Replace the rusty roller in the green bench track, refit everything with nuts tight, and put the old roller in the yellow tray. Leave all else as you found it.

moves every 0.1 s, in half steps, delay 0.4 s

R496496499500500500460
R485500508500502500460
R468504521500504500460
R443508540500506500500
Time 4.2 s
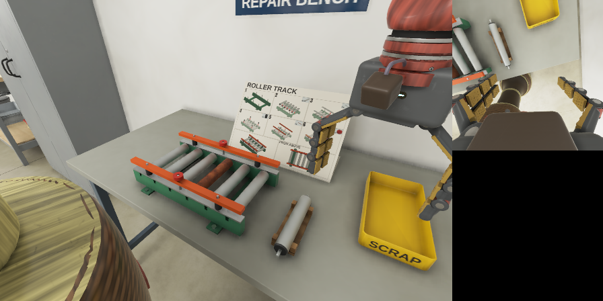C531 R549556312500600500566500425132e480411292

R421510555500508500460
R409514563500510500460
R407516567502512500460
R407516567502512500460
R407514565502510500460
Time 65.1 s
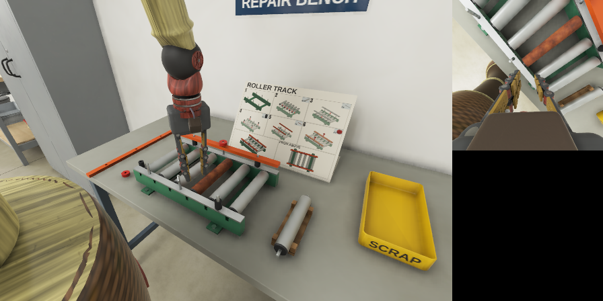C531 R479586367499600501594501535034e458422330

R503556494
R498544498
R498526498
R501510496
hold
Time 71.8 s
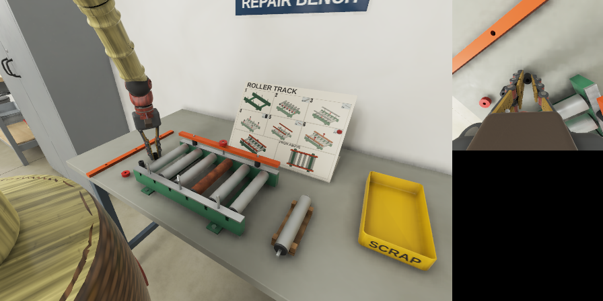C531 R426617441500600500591500542017e426464375

hold
hold
hold
hold
hold
R501492496
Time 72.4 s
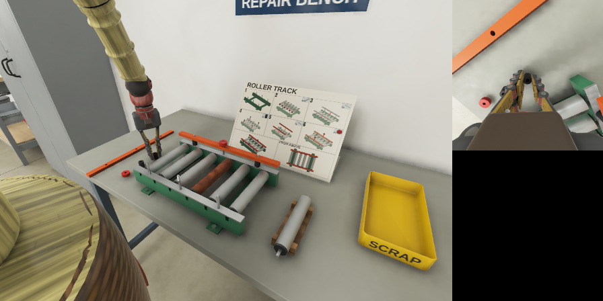C531 R426617441500600500591500542022e426464375

R501474496
R500450498
R500420498
R501400494
R506392485500496500500
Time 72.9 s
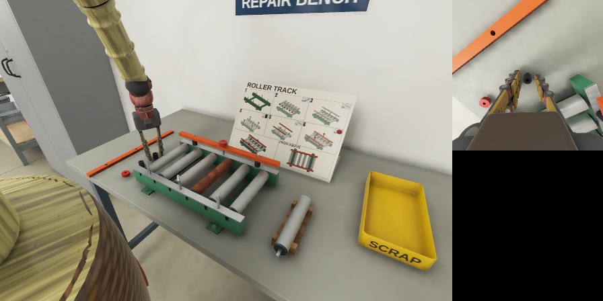C531 R426616441500600500591500542034e426464375

R517402468498492500503
R533432442498488500500
R547462418498482500500
R555484405498478500500
R557492404498478500500
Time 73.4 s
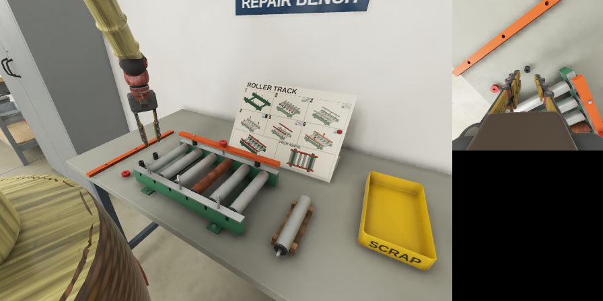C531 R426596440500600501590499543034e426448368

R557498404498478500500
R555498403500478500500
R555498403500478500500
R556496401498478500500
R558496402498478498500
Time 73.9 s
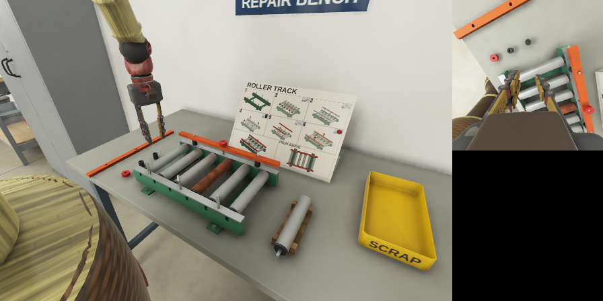C531 R438586419500600501582500558037e433434355

R557498406498478498500
R553502409498480500500
R547506416498482500500
R534526440498486498500
R519548467
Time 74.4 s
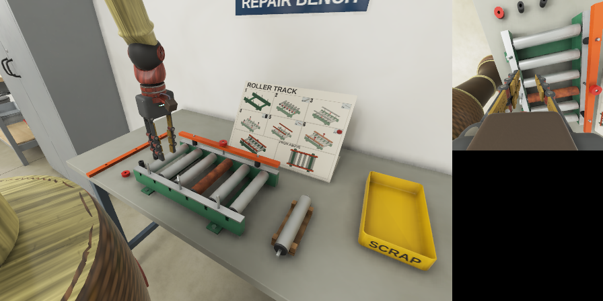C531 R453586394500600501568499573037e442426343

R506562487
R503562496
R500548498
R499532494
R501514496502498500500
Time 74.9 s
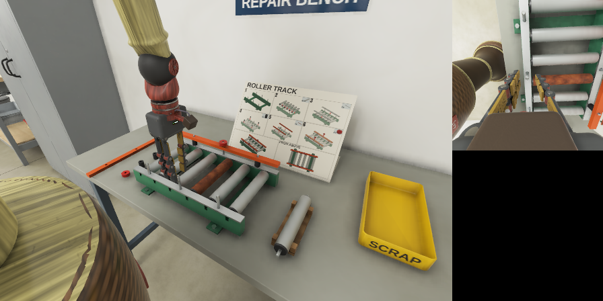C531 R463593376500600500557500582037e449427339

hold
R500498498
hold
hold
hold
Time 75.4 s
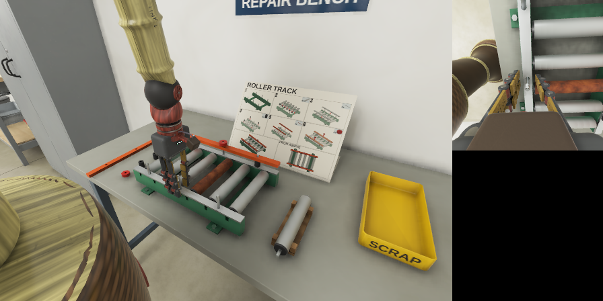C531 R464605375500600500557500582037e452436346

hold
R501496496500500500479
hold
hold
hold
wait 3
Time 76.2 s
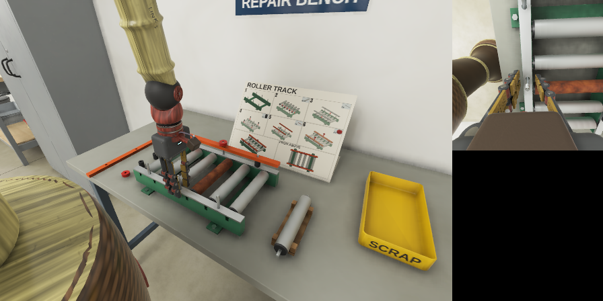C531 R464605375500600500557500582037e452436346

hold
R498496498500500500492
hold
hold
hold
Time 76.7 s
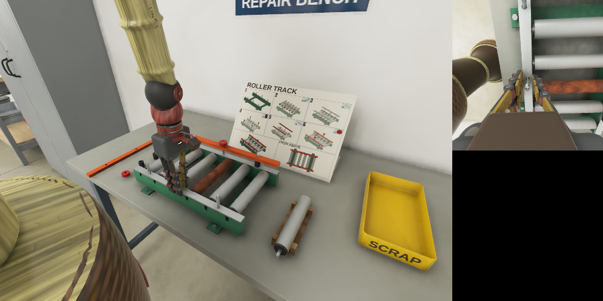C531 R464605375500600500557500582022e452436346

hold
hold
hold
R501482496
R501464496
R501450496
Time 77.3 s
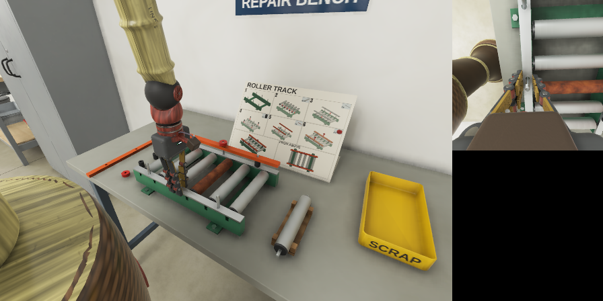C531 R463605375500600500557500582021e452436346

R499444496
R500442498
R500444498500500500500
R500456498
R500468498
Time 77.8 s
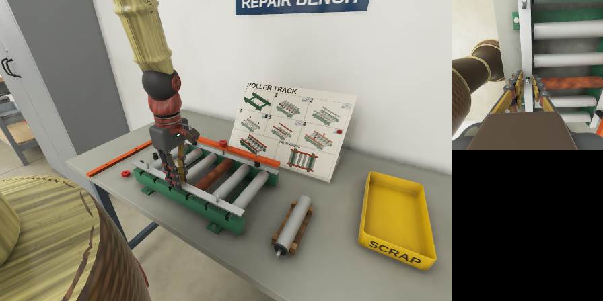C531 R464598375500600500557500582021e451431342

hold
hold
R500496498
hold
hold
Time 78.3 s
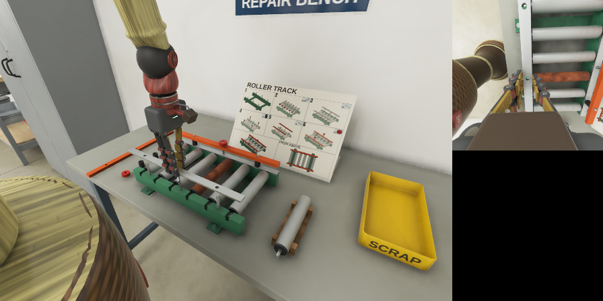C531 R464587375500600500557500582021e448422335

hold
R491496509500508500500
R480496525500518500500
R467496543500528500500
R459496554502534500500
R454496560502536500500
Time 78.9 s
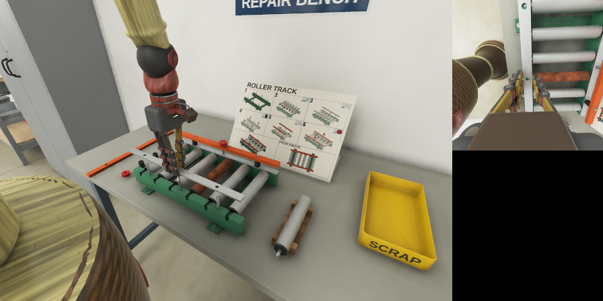C531 R464587375500600500557500582021e448422334

R454496560502538500500
R454496560502538502500
R454496560502538502500
R455494558502538502500
R454494560502538500500
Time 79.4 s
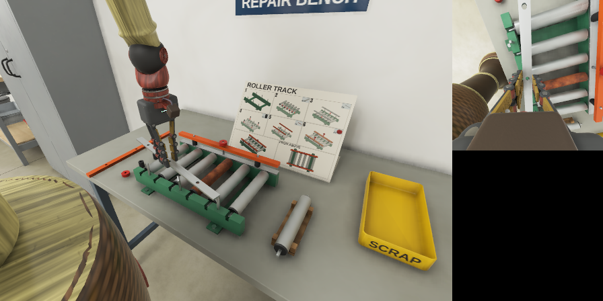C531 R455587387501600500576500565021e443425341

R454496560502538500500
R456496560502538500500
R456496560502538502500
R456494560502538502500
R455496558500538500500
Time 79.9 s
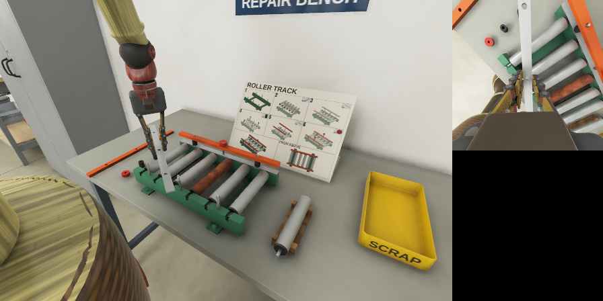C531 R443587404500600500594500533021e435429348

R454496560502538500500
R454494560502538500500
R455494558502538500500
R454494560502538500500
R457498558502538500500
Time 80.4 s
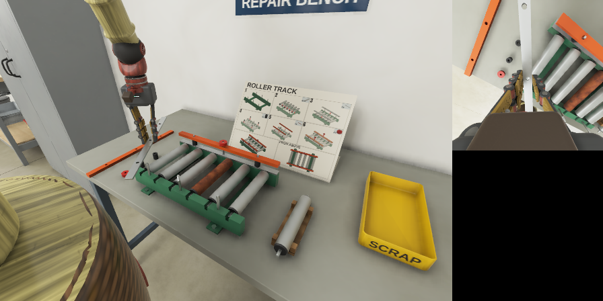C531 R430587423500600499600500494021e427436358

R457504556502538502500
R461518553502534502500
R470552540502524500500
R480584523502516500500
R491600507
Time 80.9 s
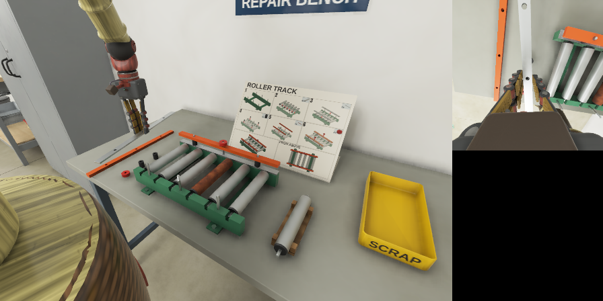C531 R419587439501600499592499462021e422443365

R498596498504502501500
R503578494
R503556494
R501532496
R499520494
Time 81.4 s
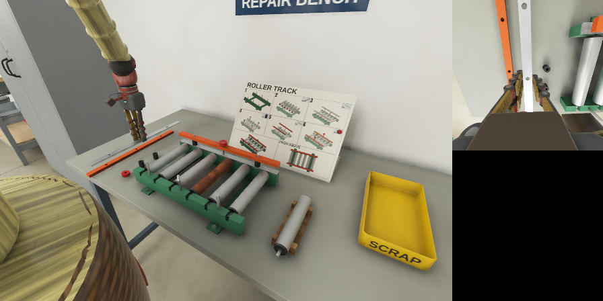C531 R412604449500600499582499443021e418460374

R501506496
hold
hold
hold
R499498496500500500514
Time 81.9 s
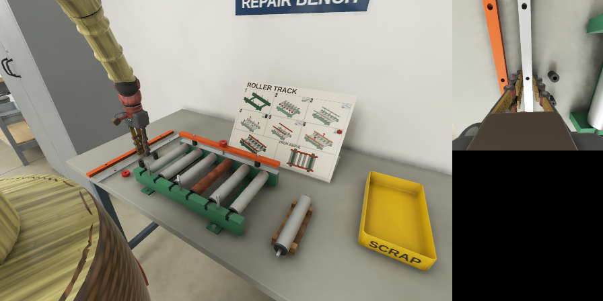C531 R412619449500600500582500443021e418470378

hold
hold
hold
hold
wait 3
R500486498
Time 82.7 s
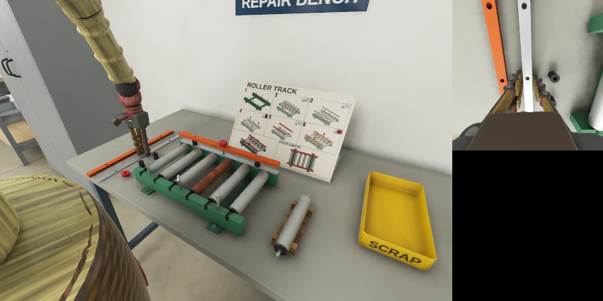C531 R412619449500600500582500443024e418471378

R500464498
R500432498
R501404496
R505390495
R514388488
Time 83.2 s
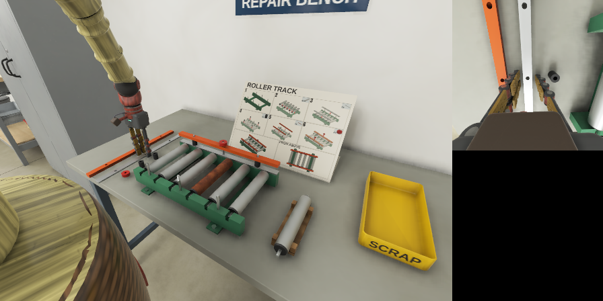C531 R412618448500600500582500443036e418470378

R535408473498500500514
R562438455
R582468442
R591484435
R591494433
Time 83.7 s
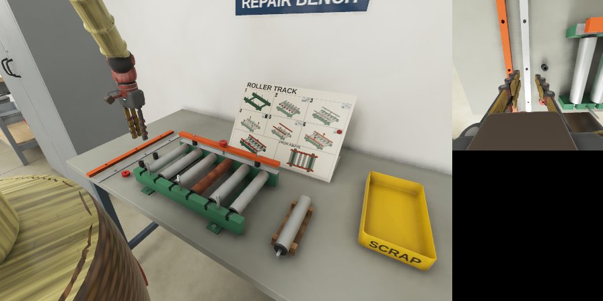C531 R414595447500600501582501443036e419452371

R590496431
R590496431
R592496431
R592498431
R591498433
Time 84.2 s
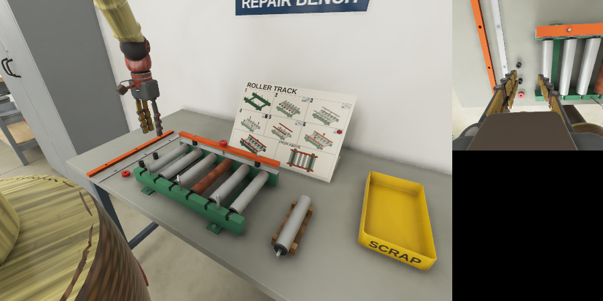C531 R434587433499600501582501443050e431439361

R591498433
R591496433
R592496431
R591496433
R580504442
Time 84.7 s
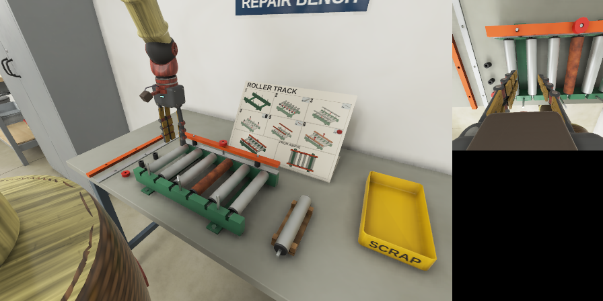C531 R458587415499600501582501443050e444433353

R562522453
R539542470
R517556484
R505562497
R498566498
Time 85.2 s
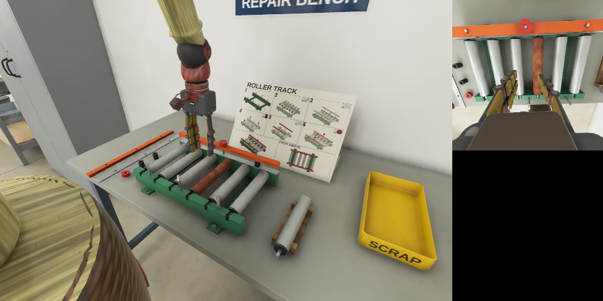C531 R482587398499600501582501443050e458430344

R498558498
R499544494
R501524496
R501508496
hold
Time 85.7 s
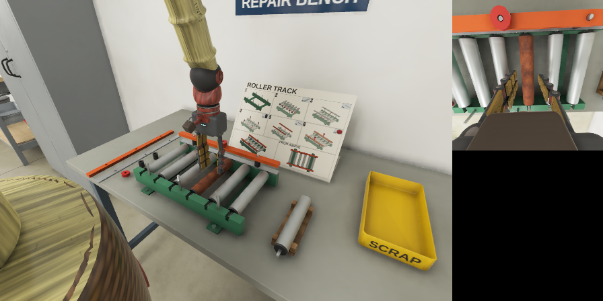C531 R487602394500600500582500443050e464441350

hold
R498498498500500500478
hold
R500496498
hold
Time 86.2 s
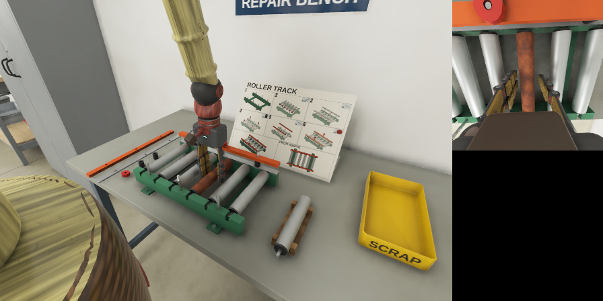C531 R487609394500600500582500443050e465446352

hold
hold
hold
hold
hold
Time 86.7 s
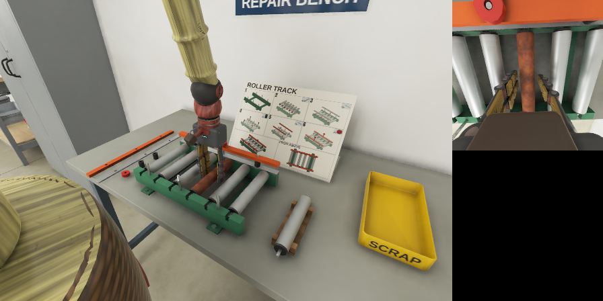C531 R487609394500600500582500443044e465446353

R500496498502500500492
hold
hold
hold
hold
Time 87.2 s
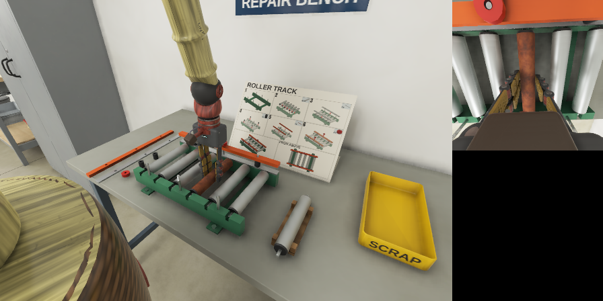C531 R487609394500600500582500443034e465446353

hold
R500490498495500503500
R500480498489500506500
R502476500484500510500
R502476500486500510500
R495482491491500507500
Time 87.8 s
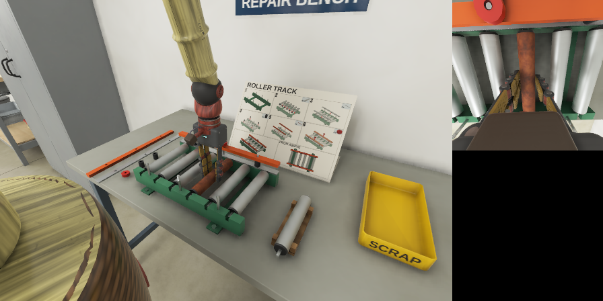C531 R487609394500600500582500443033e466446352

R489486480
R482488473
R482484471
R487464480502500498500
R495440491507500495500
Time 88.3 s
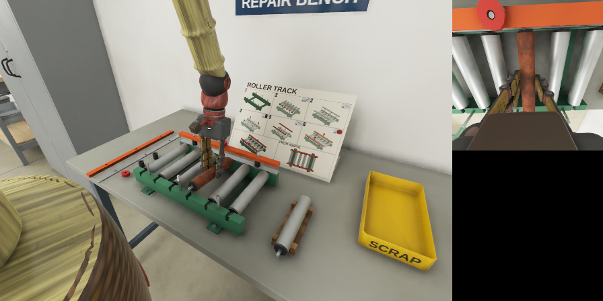C531 R487605394492599489582500443033e467446354

R499424496511500492500
R497422493513500492500
R499434494511500494500
R499456496507500497500
R500480500502500498500
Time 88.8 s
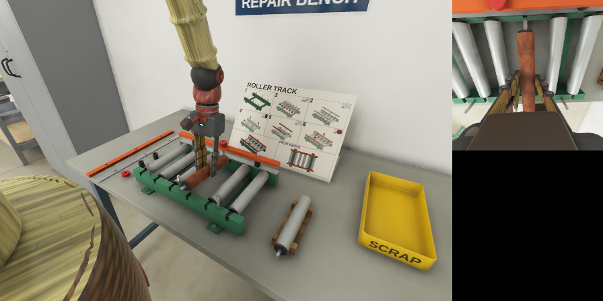C531 R484598389495600492582500443033e463438348

R500492500
hold
hold
hold
hold
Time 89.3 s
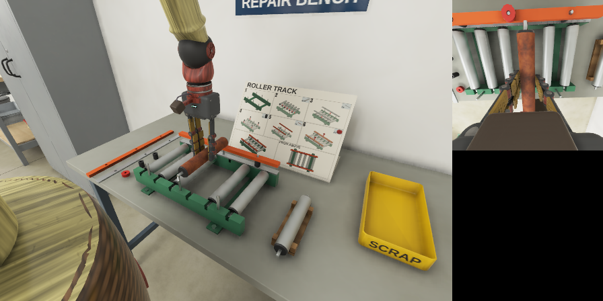C531 R483585388500600501582500443033e458427339

R521496485
R543496472
R568496454
R584496442
R593496435
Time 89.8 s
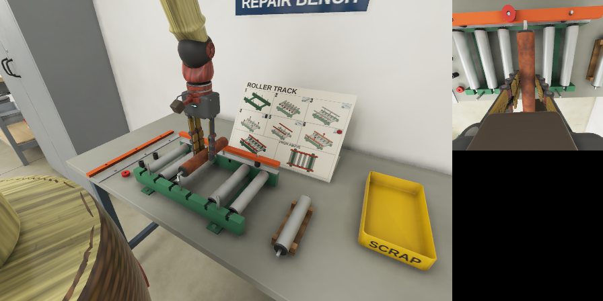C531 R483585388500600500582500443033e459426338

R593496435
R593496435
R593496437
R595496438
R595496436
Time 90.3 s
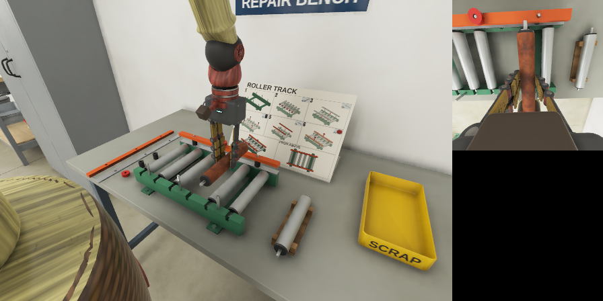C531 R501585376499600501582501443033e468426332

R595496436
R593496435
R593496435
R593496435
R591506437
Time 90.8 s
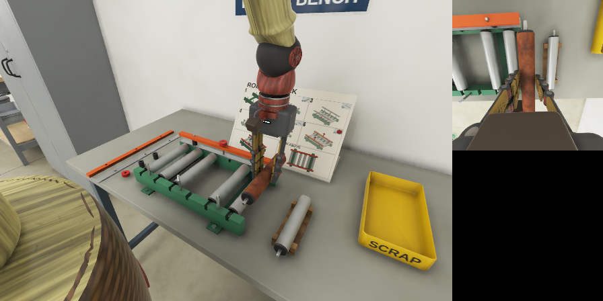C531 R526585360499600501582501443033e482428323

R584522442
R561556459
R536584475
R512598490
R500594498
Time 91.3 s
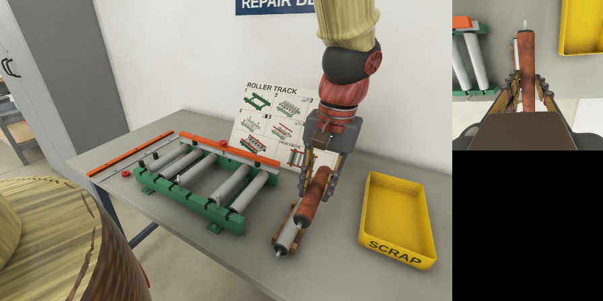C531 R551585343499600501582501443033e495432313

R494576501
R494556501
R498534502
R496520499
R498506500
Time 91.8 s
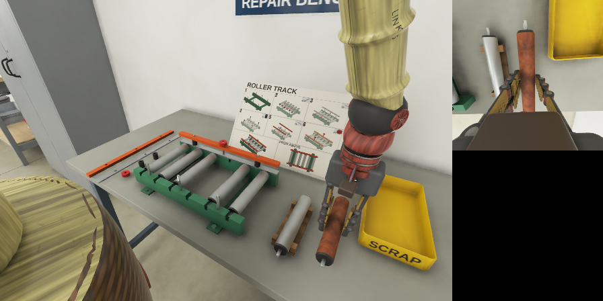C531 R561607336499600500582501443033e508450313

hold
hold
hold
hold
R496498501
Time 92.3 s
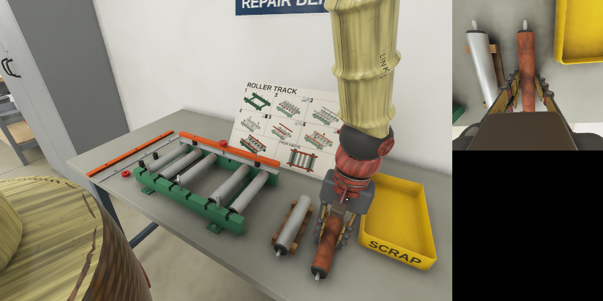C531 R561616336500600500582500443033e511457315

R495498503
hold
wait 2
R498496500
hold
hold
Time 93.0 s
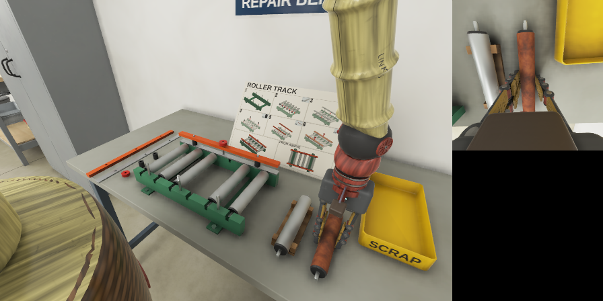C531 R560616337500600500582500443033e511457315

hold
R498496500500500500516
hold
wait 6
R498490500
R496472499
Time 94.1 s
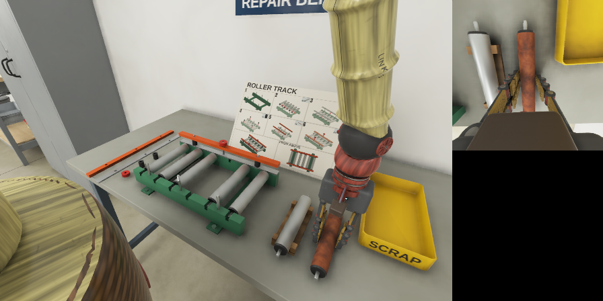C531 R560616337500600500582500443041e511457315

R496452499
R494438501
R482438509
R462458524
R442482538
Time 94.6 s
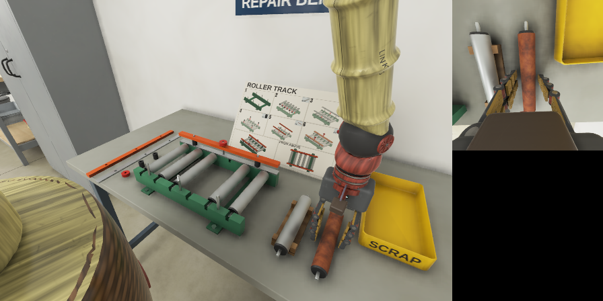C531 R560613337500600500582500443050e509453314

R432496546
R437498543
R451498529
R471496516
R487496504
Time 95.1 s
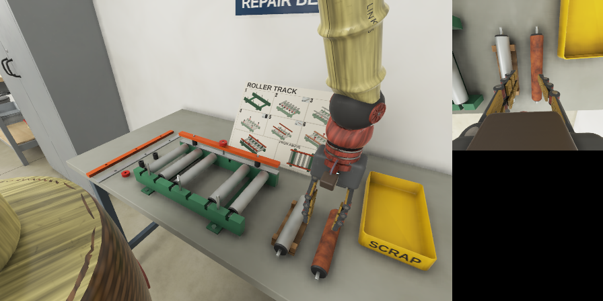C531 R553603342500600500582500443050e503445316

R498496500
hold
hold
hold
hold
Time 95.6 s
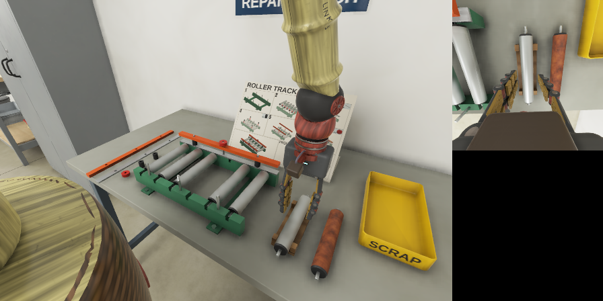C531 R543603349500600500582500443050e498443322

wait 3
R500496498
hold
hold
R498496498
hold
R498498498
R498508498
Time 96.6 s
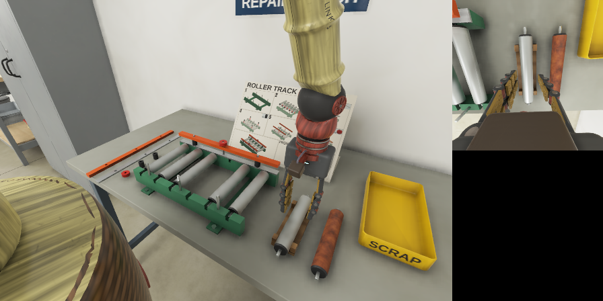C531 R543603349500600500582500443050e498443321

R498524498
R496538499
R496544499
R498536500
R496526497
R496512497
hold
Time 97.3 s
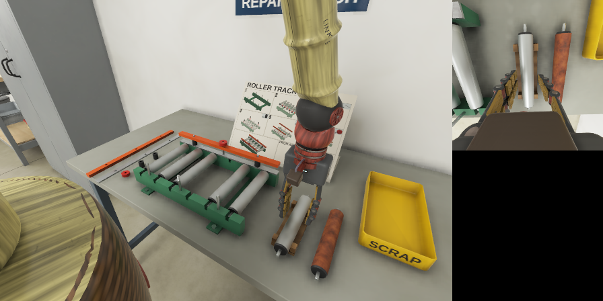C531 R543609349500600500582500443050e500447323

hold
R498496500500500500478
hold
hold
hold
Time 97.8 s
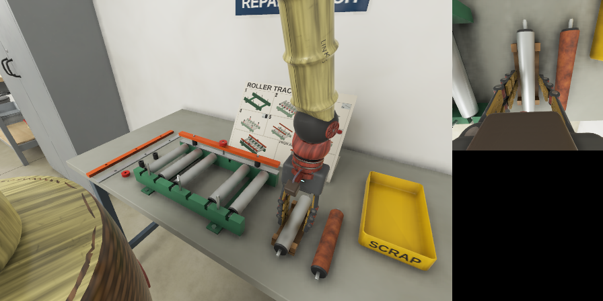C531 R543614349500600500582500443050e502452324

hold
hold
hold
hold
hold
R500498498500500500492
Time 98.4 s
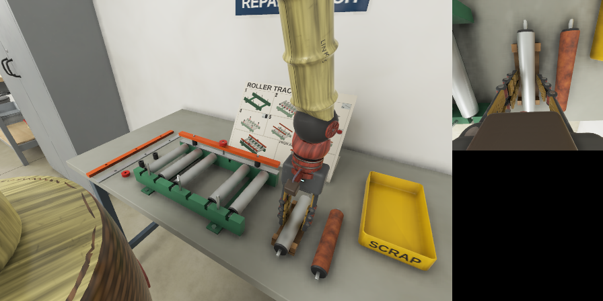C531 R542614349500600500582500443039e502452324

hold
hold
hold
hold
R500474498
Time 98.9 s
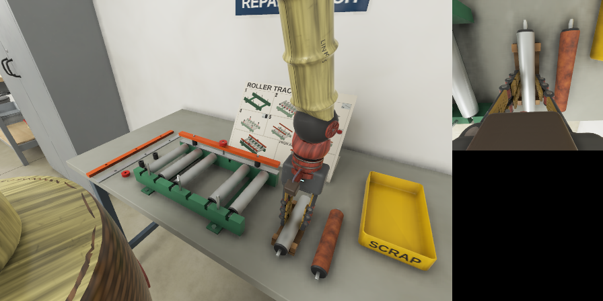C531 R542614349500600500582500443034e502452324

R500448498
R500414498
R494396499
R487388506
R473402516
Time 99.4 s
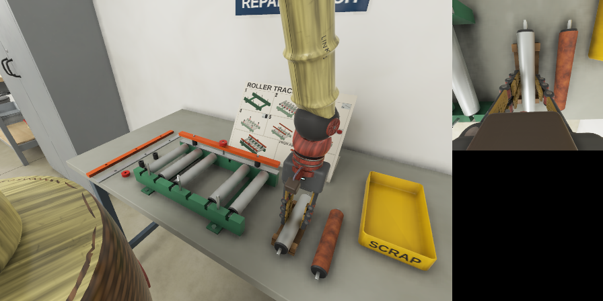C531 R543611349500600500582500443033e501451324

R448432534
R421464551
R408486561
R403492562
R402494560
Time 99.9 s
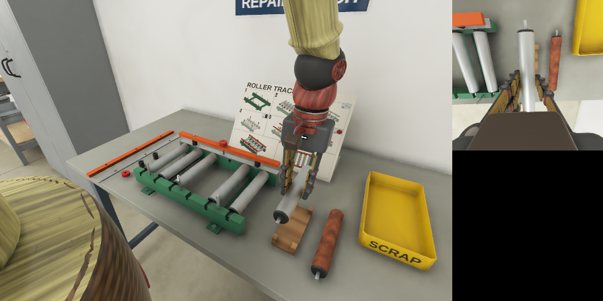C531 R539587351500600501582500443033e490432319

R404494560
R404494560
R404494558
R406494558
R408498559
